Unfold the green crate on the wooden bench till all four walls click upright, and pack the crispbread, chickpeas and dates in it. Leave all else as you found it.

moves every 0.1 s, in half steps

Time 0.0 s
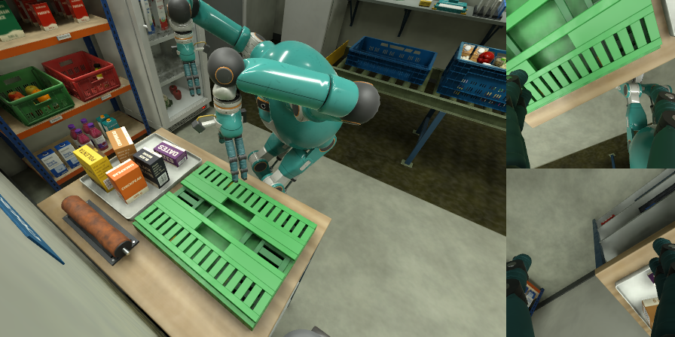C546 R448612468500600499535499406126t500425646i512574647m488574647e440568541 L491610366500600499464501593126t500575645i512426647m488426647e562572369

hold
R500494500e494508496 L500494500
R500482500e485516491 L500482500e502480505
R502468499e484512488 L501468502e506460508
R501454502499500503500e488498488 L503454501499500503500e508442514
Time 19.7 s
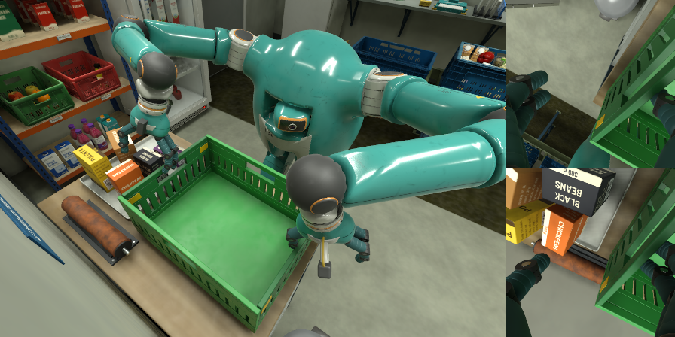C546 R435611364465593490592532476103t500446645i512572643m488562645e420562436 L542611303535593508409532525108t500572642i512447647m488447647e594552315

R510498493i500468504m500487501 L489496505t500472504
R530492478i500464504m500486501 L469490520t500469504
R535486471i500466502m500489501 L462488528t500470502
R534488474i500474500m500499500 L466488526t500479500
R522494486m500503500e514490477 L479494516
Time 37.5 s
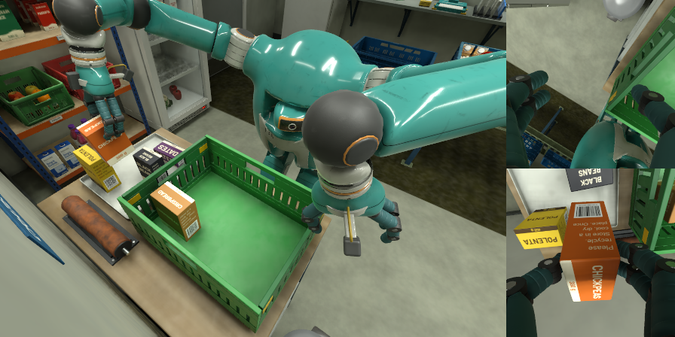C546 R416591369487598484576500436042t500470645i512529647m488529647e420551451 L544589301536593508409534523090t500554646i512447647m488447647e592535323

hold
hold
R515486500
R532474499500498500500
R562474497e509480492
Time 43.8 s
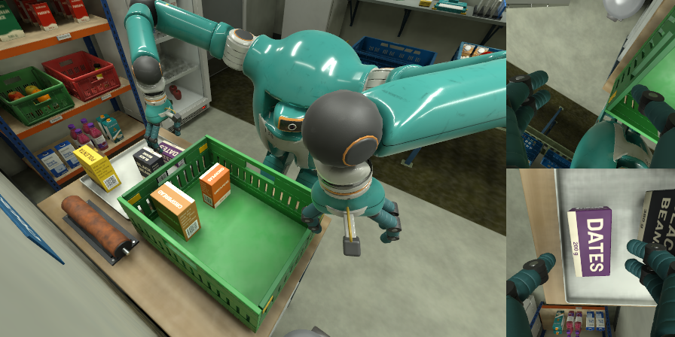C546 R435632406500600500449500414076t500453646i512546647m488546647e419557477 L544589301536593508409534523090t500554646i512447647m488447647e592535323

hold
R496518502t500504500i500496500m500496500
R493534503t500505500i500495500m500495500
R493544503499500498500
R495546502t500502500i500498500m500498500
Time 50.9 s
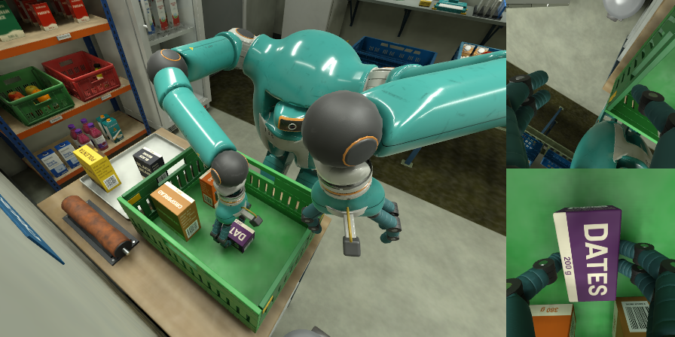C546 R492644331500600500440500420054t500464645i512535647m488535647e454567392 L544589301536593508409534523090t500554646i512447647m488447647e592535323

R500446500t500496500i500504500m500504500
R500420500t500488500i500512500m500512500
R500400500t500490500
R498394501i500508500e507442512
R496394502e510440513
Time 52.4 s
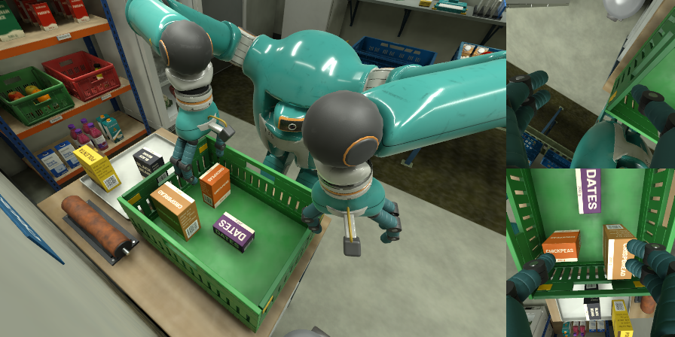C546 R478593341500600500440500420077t500453645i512546647m488547647e445541408 L544589301536593508409534523090t500554646i512447647m488447647e592535323

hold
hold
hold
hold
hold
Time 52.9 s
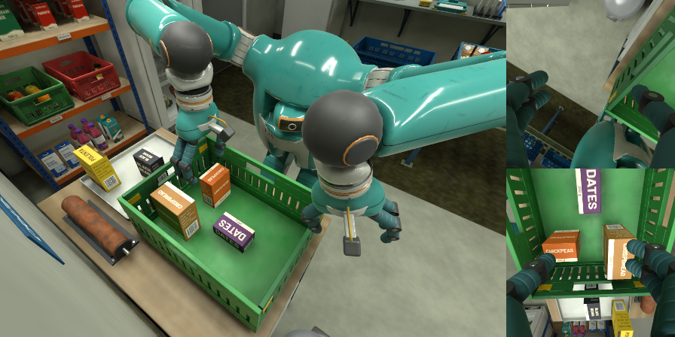C546 R478593341500600500440500420077t500453645i512546647m488547647e445541408 L544589301536593508409534523090t500554646i512447647m488447647e592535323

hold
hold
hold
hold
hold
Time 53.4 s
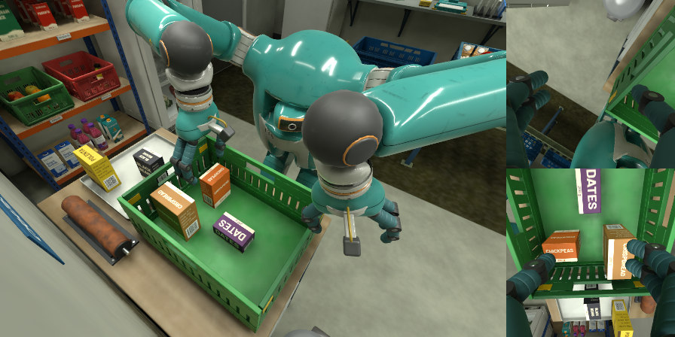C546 R478593341500600500440500420077t500453645i512546647m488547647e445541408 L544589301536593508409534523090t500554646i512447647m488447647e592535323

done
